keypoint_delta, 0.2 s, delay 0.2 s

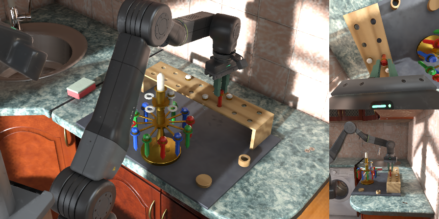R 183 838 1220, 0 100 0, -80 0 -61, 20. Base. Camera 996, 0 60 80, 100 0 0

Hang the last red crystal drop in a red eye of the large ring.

R455437516482499490517499510 B500500500
